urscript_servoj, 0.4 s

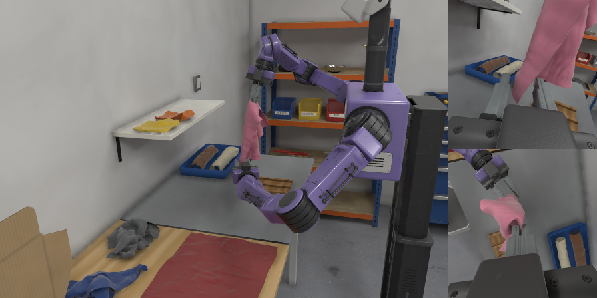R joints 108 39 106 107 -40 -118 26, 465 -78 436, 27 19 -94, 96 -11 26, 2. L joints 43 43 104 103 27 -22 -143, 498 -35 197, 36 -93 9, -93 -36 0, 36. Torso joints 806. Base. Camera 148 1323 732, 28 -90 -32, -96 -29 -3
servoj([1.8806, 0.6807, 1.8499, 1.8705, -0.6985, -2.0584, 0.4532]) # right
rq_move(249) # right
servoj([0.7583, 0.7531, 1.8195, 1.7923, 0.4751, -0.3813, -2.4976]) # left
rq_move(158) # left
set_torso([0.806])
set_base([0.000, 0.000, 0.0000])

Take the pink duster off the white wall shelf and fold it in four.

servoj([1.8810, 0.6807, 1.8496, 1.8706, -0.6986, -2.0582, 0.4546]) # right
rq_move(255) # right
rq_move(196) # left
set_base([0.000, 0.000, 0.0002])
